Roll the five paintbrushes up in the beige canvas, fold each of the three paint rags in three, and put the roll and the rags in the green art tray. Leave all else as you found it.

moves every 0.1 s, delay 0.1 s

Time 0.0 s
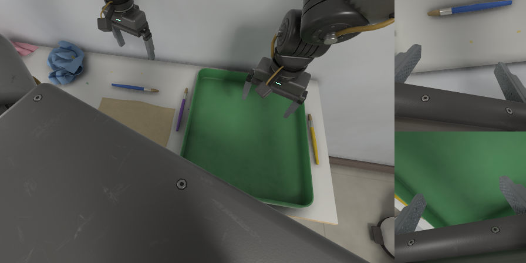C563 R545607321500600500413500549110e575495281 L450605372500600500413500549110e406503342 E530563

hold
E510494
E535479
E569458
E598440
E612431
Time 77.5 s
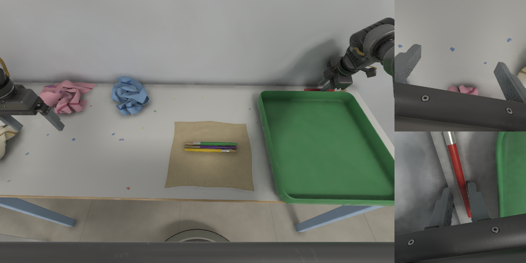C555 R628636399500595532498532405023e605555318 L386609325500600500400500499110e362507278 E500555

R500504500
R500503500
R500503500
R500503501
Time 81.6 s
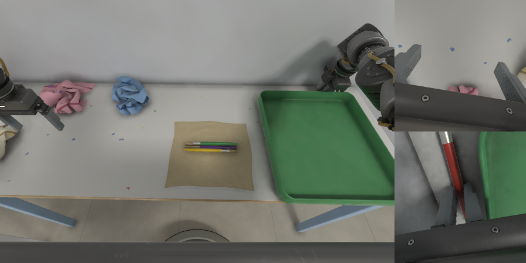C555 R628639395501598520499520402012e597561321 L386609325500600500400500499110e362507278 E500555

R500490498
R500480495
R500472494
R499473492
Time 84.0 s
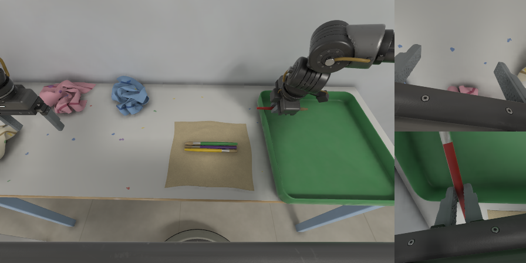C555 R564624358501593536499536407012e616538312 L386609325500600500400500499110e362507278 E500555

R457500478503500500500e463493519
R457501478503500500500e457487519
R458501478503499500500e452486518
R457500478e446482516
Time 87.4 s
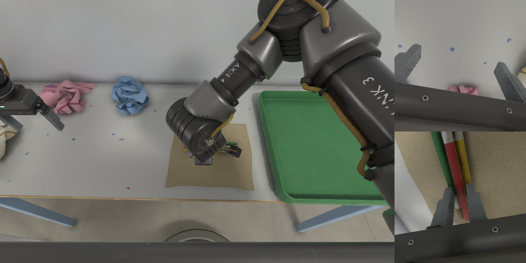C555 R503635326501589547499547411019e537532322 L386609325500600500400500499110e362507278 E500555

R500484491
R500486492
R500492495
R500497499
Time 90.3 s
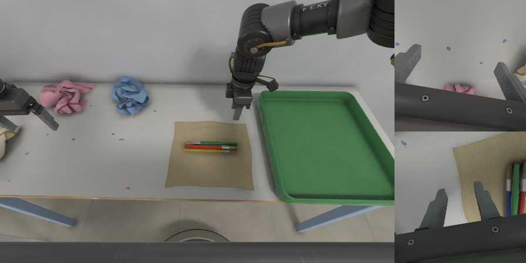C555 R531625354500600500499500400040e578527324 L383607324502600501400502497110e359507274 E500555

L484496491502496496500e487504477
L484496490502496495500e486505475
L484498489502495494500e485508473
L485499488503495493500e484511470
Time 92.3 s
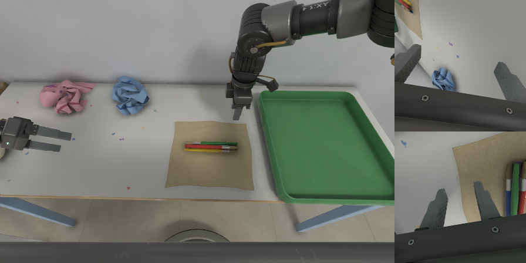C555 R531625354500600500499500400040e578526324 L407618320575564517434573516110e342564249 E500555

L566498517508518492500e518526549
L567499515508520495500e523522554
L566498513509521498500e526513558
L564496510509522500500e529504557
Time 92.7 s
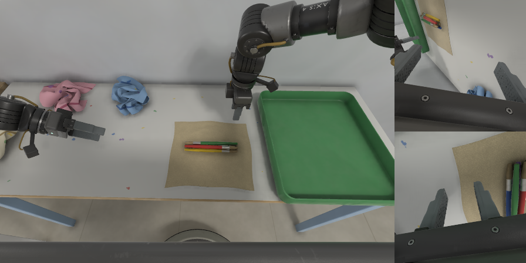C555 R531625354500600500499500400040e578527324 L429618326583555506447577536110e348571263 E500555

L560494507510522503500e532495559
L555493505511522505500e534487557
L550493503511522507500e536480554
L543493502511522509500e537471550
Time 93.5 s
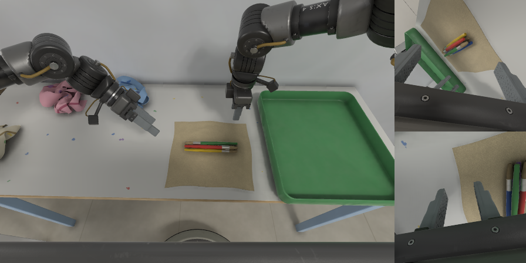C555 R531625354500600500499500400040e578527324 L468614331567570477472553580110e375558305 E500555

L510494507512517515500e540453525
L504493509512515515500e537455519
L500493510512513516500e536454514
L496492511512512515500e534456509
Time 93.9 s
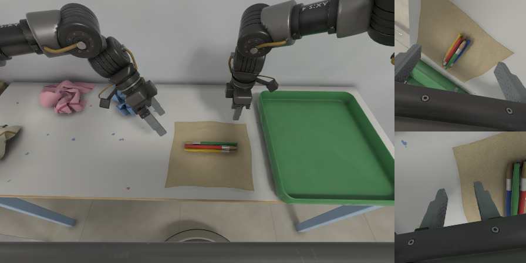C555 R531626354500600500499500400040e577526324 L473612334543587477484533593110e393537316 E500555

L494491513512511515500e532457505
L491489514511509514500e530461502
L490488514510507514500e528462499
L489488513509507513500e525468498
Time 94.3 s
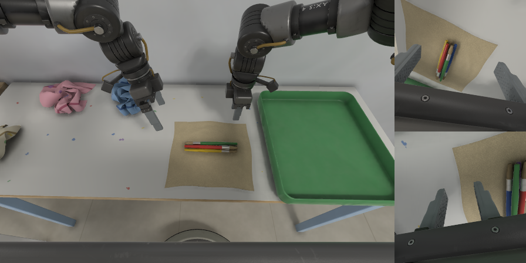C555 R531625354500600500499500400040e577526324 L470607339522596486493516599110e404520318 E500555

L490488513508506511500e522470496
L490489511507505510500e519476496
L491489510506503508500e517480496
L492491508505503507500e513484496
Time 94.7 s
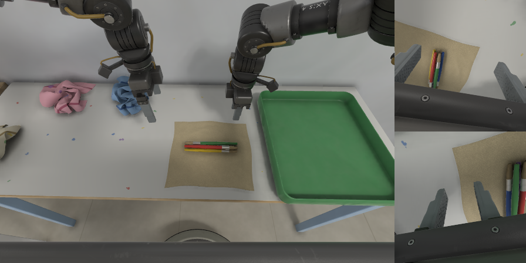C555 R531625354500600500499500400040e577526324 L467603343509599494499506600110e411512317 E500555

L494492506504502505500e511486496
L496495504502501504500
L498497502501500502500
L499499501
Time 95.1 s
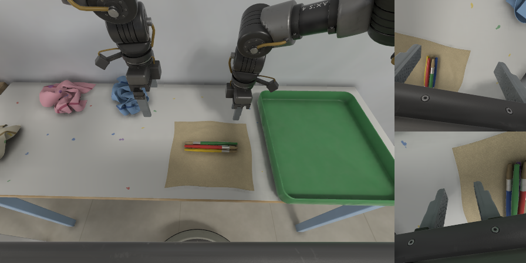C555 R531625354500600500499500400040e577526324 L464600346501600500501500600110e415507315 E500555

hold
hold
hold
R500503499500500500497 L508509502500500500485
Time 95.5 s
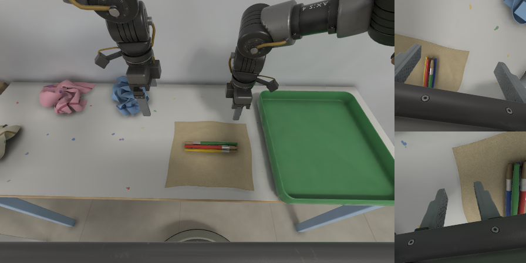C555 R531625354500600500499500400040e577526324 L464600346500600500501500600110e415506315 E500555

R499505498 L516519504500501500471
R499507497 L521526505
R499507498500500500497 L522526505500500500463
R499506497 L522526504
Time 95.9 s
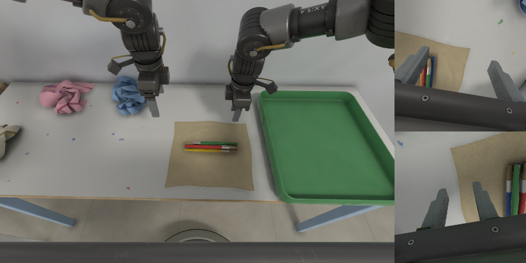C555 R531627353500600500499500400034e577527324 L470607347500600500502500600081e420511318 E500555

R499506496500500500497 L521525504501500500477
R499506496 L521525505
R499507497500500500497 L521525505500500500485
R499506498 L521526505500500500500
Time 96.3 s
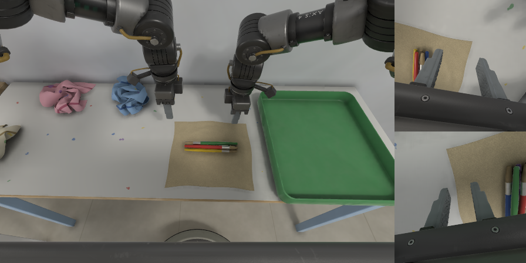C555 R531630352500600500499500400028e577529325 L479618350500600500502500600037e431521323 E500555

R499506497500500500497 L521526505500500500485
R499506497 L521525505e525518504
R499506497500500500497 L520524504
R499508498 L514521503
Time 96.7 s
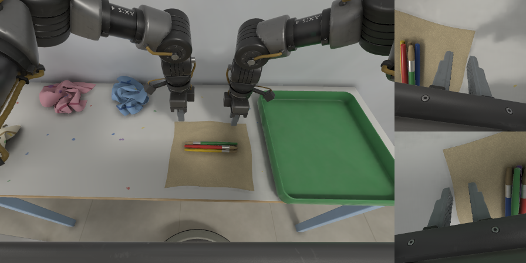C555 R530632351500600500499500400022e577531325 L487629352500600500502500600022e440529325 E500555

R499510499 L507518501
R499511499 L503515500
R500510500 L503514500
R500510500 L503514500
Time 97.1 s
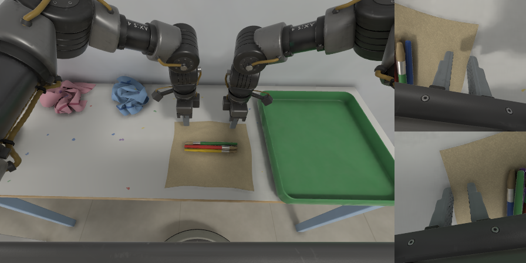C555 R530636350500600500499500400022e576534326 L489635352500600500502500600022e443534325 E500555

R501509500 L503514500
R500506500 L502509500
hold
hold
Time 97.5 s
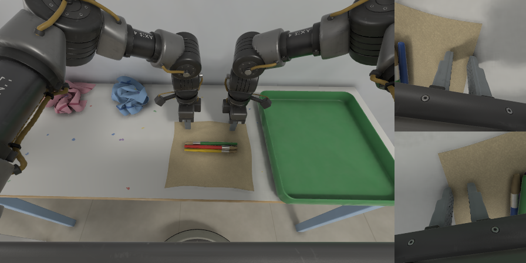C555 R530639350500600500499500400022e576536326 L490639352500600500502500600022e444537325 E500555

hold
hold
R500501500 L500501500
R500502500 L500502500
hold
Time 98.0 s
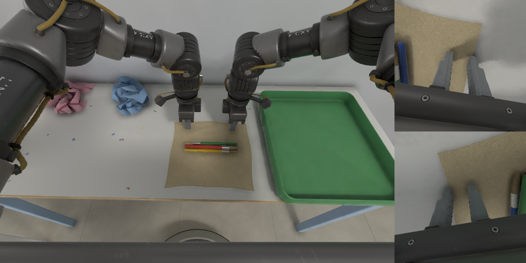C555 R530639350500600500499500400022e576536326 L490639352500600500502500600022e444537326 E500555

R500502500 L500502500
R500503500 L500503500
R500503499 L500503500
R500503499 L500503500
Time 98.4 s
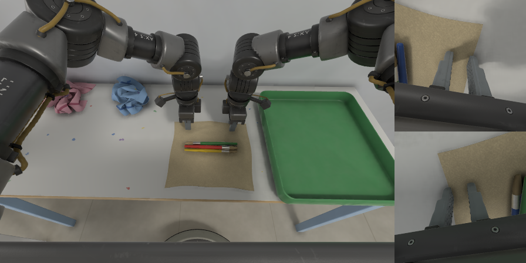C555 R530640351500600500499500400022e576537326 L490640352500600500502500600022e444538326 E500555

hold
R500503499499500500495 L500503499500500500495
hold
R500503498499500500493 L500503498499500500493
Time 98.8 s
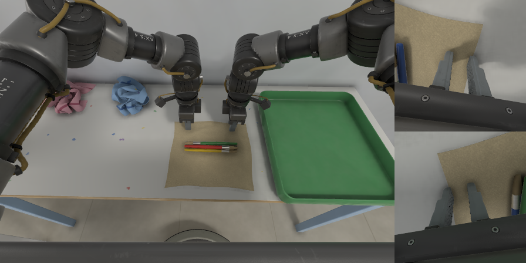C555 R530640351500600500499500400018e576537326 L490640352500600501502499600022e444538326 E500555

L500502498499500500504
R500502498500500500495 L499502498500500500496
R500502498 L499503498
R500503498500500500497 L499502497499500500494
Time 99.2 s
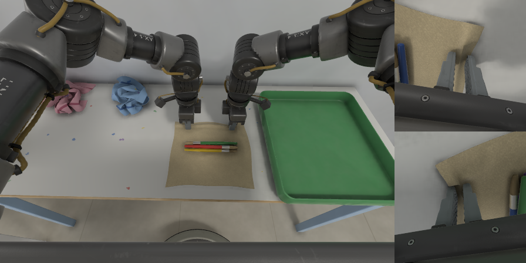C555 R530640350500600500499500400011e576537326 L490640352500600501502499600015e444538326 E500555

R500502498
R501502498 L500502498
R501503498 L500503498500500500497
R501503498499500500497
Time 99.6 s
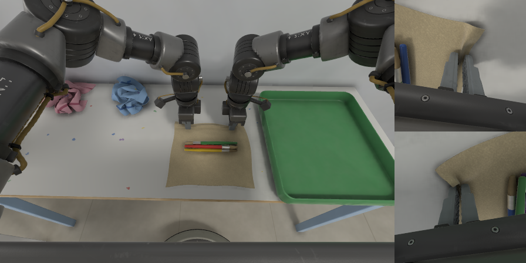C555 R530640350500600501499501400006e576537326 L490640351500600500501500600003e444538326 E500555

R500502497 L500502498
L500502498499501501497
R500503498 L500503498
R501503498 L500503498
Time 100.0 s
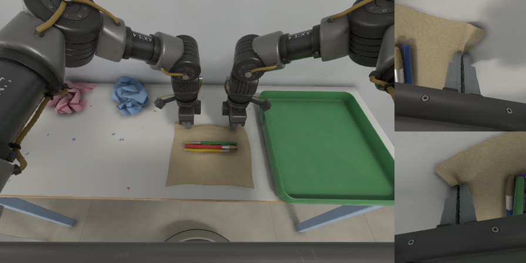C555 R530640349500600500499500400002e576537326 L490640350500600500502500600001e444538326 E500555

L500502498
hold
L500503499500500500504
hold
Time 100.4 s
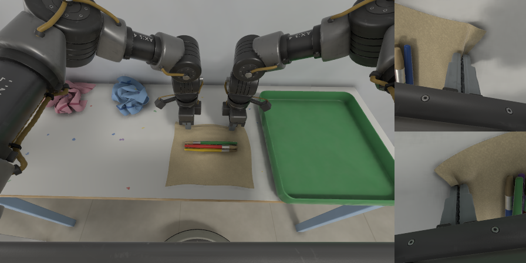C555 R530640349500600500499500400002e577537326 L490640350500600500502500600001e444538326 E500555

hold
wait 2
R501498499 L499499498499500500500
R501494498 L499495497
R501491498 L500491496
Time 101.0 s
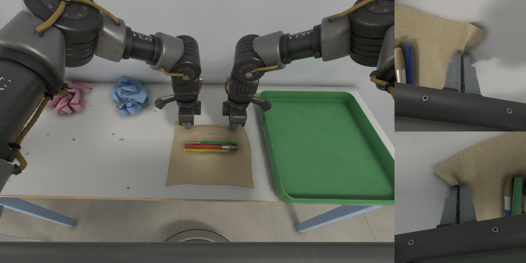C555 R530639348500600500499500400002e577536326 L490639349500600500502500600002e443537326 E500555

R501489497500500499500 L500488495500499500500
R500487496501500499500 L500487494
R500486494502500499500 L499486493501500500500
R500486492502500500500 L499486493502500500500
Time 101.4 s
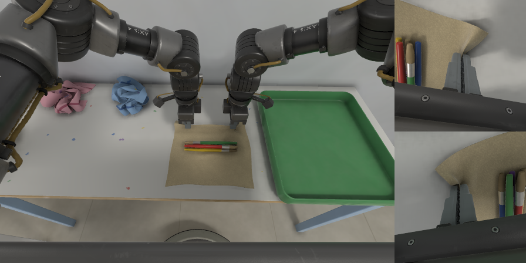C555 R530634347501600501499501400002e578533325 L490634347500600500501500600002e442533325 E500555

R500486491502500500500 L499486492503500500500
R500487489503500500500 L499487489503500500500
R500489486503500500500 L500488486503500500500
R500489485504500500500 L500489484503500500500
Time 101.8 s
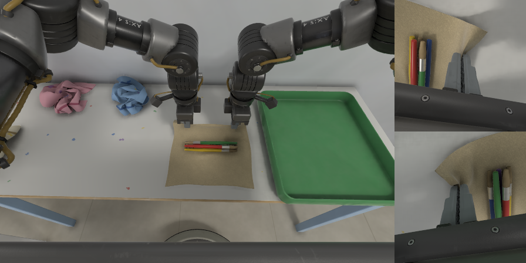C555 R530629343500600505499505400002e580529324 L490629343500600505501495600002e439529325 E500555

R500489483504500500500 L499489484504500500500
R500492482504500499500 L499492483504500500500
R500495481504500499500e499491498 L499495481505500500500e500491498
R499497481505500500500 L499498480505500500500e502492498
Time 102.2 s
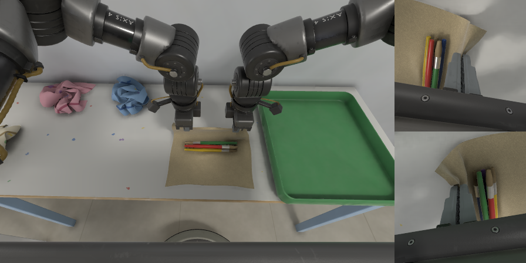C555 R530626337501600510499510401002e582526323 L490626338500600509501491600002e437526324 E500555

R500498481505500500500 L499498480505500500500
R500502481505500500500 L500502481505500500500
R500506482505500500500 L500506482505500500500
R500509482505500500500 L499509482505500500500
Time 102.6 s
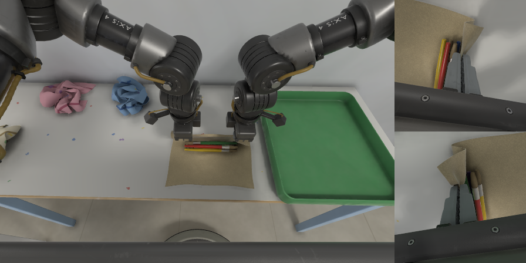C555 R530626329500598518499518402002e580525323 L490627329501598518501482598002e439524324 E500555

R500509484505500499500 L499509484504500500500
R500506489 L499506489503500500500
hold
hold
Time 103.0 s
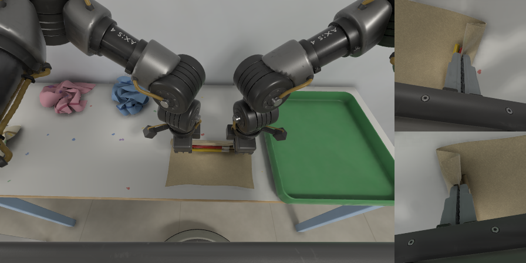C555 R530629324501597522499522403002e577526324 L490629325501598522501478598002e442526324 E500555

hold
hold
hold
R500500499 L500500499
R500504496502500500500 L500504496502500500500
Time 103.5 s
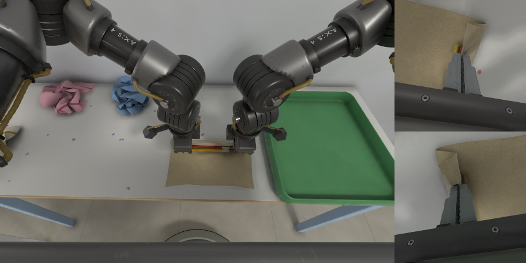C555 R530629324501598522499522402002e577526324 L490629325501598522501478598002e442526324 E500555

R500509493503500500500 L500508493503500500500
R500511490504500500500 L500511490504500500500
R500511490504500500500 L500511490504500500500
R500511491503500500500 L500511491503500500500
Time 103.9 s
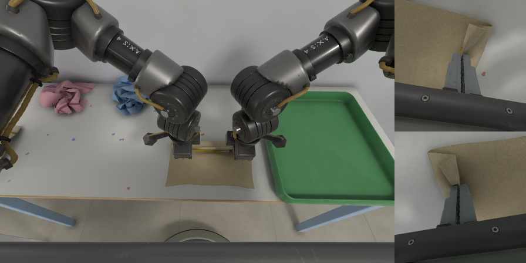C555 R530633321501596526499526404002e573530325 L490633322501597526501474597002e445529324 E500555

R500510493503500500500 L499510493503500500500
R500509494503500500500 L499509494503500501500
R500508494 L500509494
R500507495 L500507496502500500500
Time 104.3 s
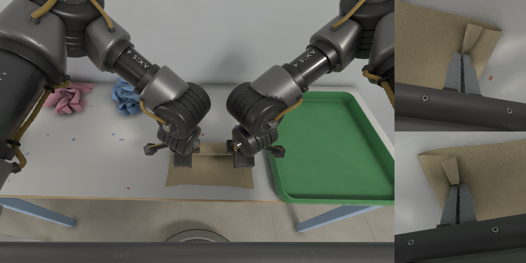C555 R530636318500595530499530405002e569533326 L490636319501596530501470596002e449532324 E500555

R500506497501500499500 L500506497
R500505499 L499504498
R500504499 L499504499
hold
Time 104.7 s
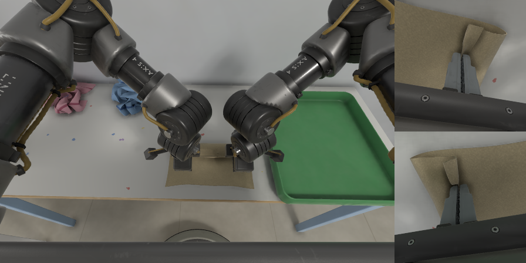C555 R530638318501595531499531405002e567536327 L490638318501595530501470595002e450534324 E500555

L500501500
hold
hold
L500500500
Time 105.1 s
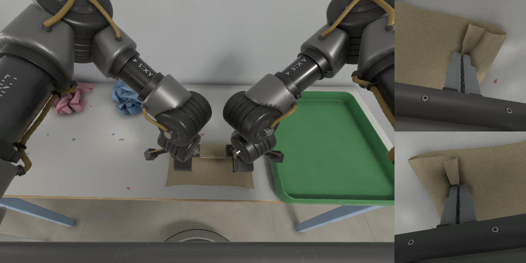C555 R530639318501595531499531405002e567536327 L490639318501595530501470595002e450534324 E500555

hold
hold
hold
hold
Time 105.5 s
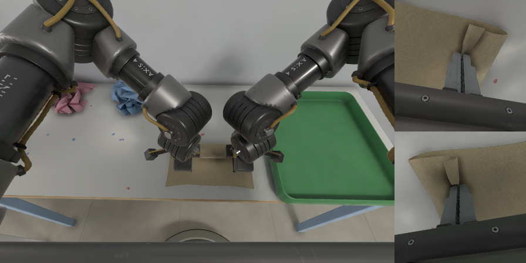C555 R530639318501595531499531405002e567536327 L490639318501595530501470595002e450534324 E500555

hold
R500500498500500500510 L500499498500500500510
R500499497500500500514 L500499497500500500514
R500498496 L500498496
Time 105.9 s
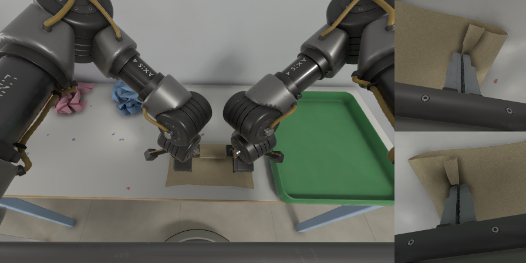C555 R530638317501595530499530405002e566536327 L490638318501595530501470595005e451534324 E500555

R500498497 L500498496
R500498498 L500498497
R500498499e497495499
R500498497499500500500 L500498498499500500500e501494499
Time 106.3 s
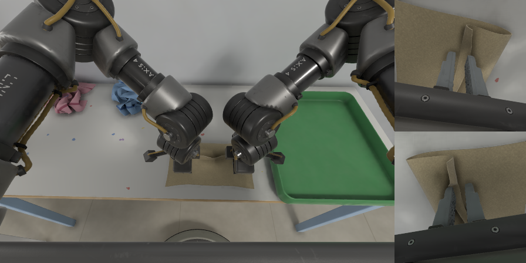C555 R530637316501595531499531405016e566534326 L490638317501595530501470595016e451534324 E500555

R500497495498500500500 L500496496498500501500e501493499
R500496494497500500500 L500495494497500501500e498494500
R500495494497500500500 L500495494497500500500e496496500
R500491497495500500500 L499491498495500500500
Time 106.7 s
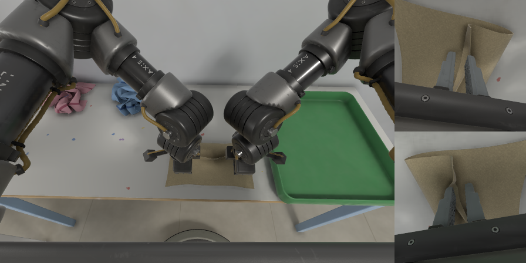C555 R530636314501596528499528404016e566533326 L490636315500596528501472596016e451532324 E500555

R499486501494500501500 L499487501494500500500
R500484503493500501500 L500484502493500500500
R500484503492500501512 L501484503492500500512
R500488506490500502500 L502488506489500498500
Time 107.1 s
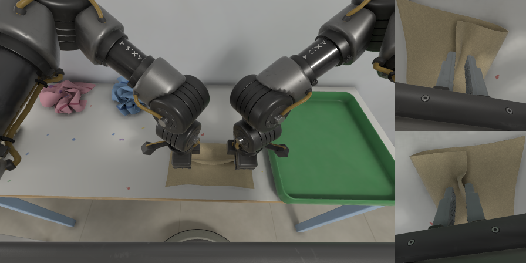C555 R530631314500598520499520402016e571529325 L489631315501598520501480598016e447528324 E500555

R498493510487500504524 L502493510487500497524
R497496513486500505500 L503496513486500495500
R496496514486500505513 L504496513486500495514
R497495513486500506500 L504495513486500495500
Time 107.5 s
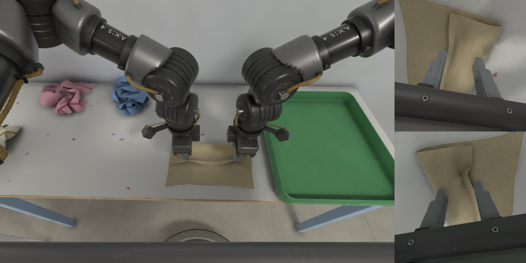C555 R529628319495600501498501400053e585528323 L491628320506600500501499600053e434528325 E500555

R497495512486500506512 L503494512486500495512
R497494512486500506500 L503494513486500495500
R497495513487500505500 L503496512486500495500
R498496509491500504500 L502497508
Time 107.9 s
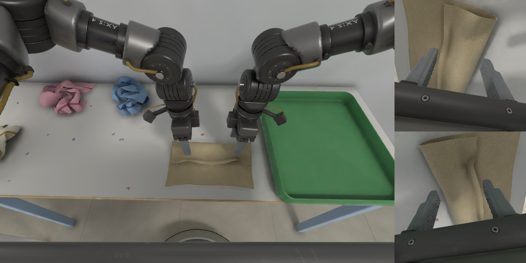C555 R528626323488598484499484401065e589530322 L492626324512598484501516599065e429530325 E500555

L501499503496500498500
hold
hold
hold
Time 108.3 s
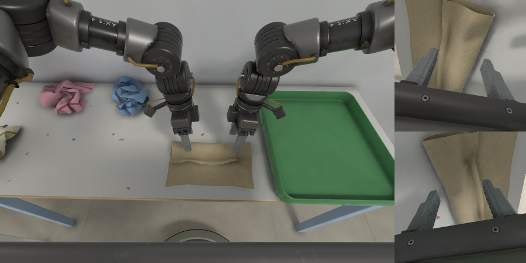C555 R527626325486597479499479402065e590531322 L492626326514597478502522598065e428532325 E500555

R498507499505500498503 L501507499505500502503e507498500
R497514498509500496505 L503513498509500503505e513499500
R495518497511500496500e484504505 L505517497512500504500
R496516498511500496500 L504516498511500503500
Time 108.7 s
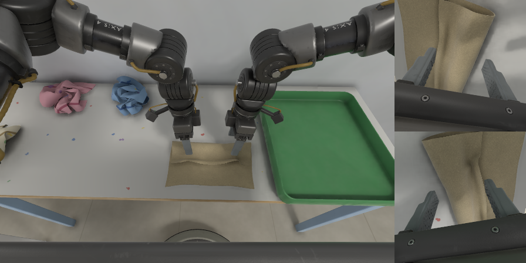C555 R526630324489599488499488401070e587532323 L493630325511599487501512599070e432532325 E500555

R497514499509500497500 L502515499508500502500
R499513500 L501513500505500501500
R499512500503500500500 L500512500503500500500
R500512500503500500500 L500512499503500500500
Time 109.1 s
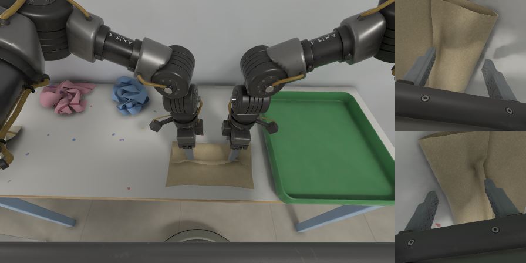C555 R526636324492600496498496400070e584535324 L494636325509600496501504600070e435535326 E500555

R500512499503500500500 L500512499503500500500
R500511500502500500500 L500511499
R500507500 L500507501502500500500
R500503500501500500500 L500503501
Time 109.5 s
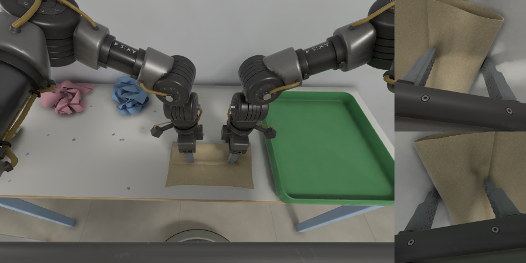C555 R526640324492600499498499400070e583538325 L494640325509600499501501600070e436538326 E500555

R500500500
hold
hold
R500500501500500500497 L500500500500500500497
hold
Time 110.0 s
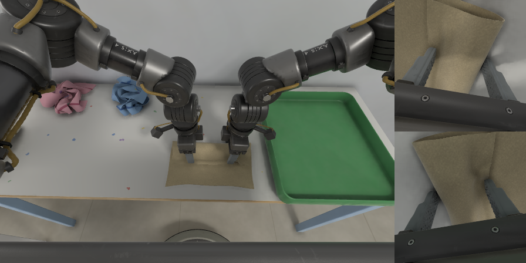C555 R526640324492600500499500400070e583538325 L494640325509600499501501600070e436538326 E500555

L500500501
L500500501500500500497
R500500500500500500497
R500500501 L500501500500500500497
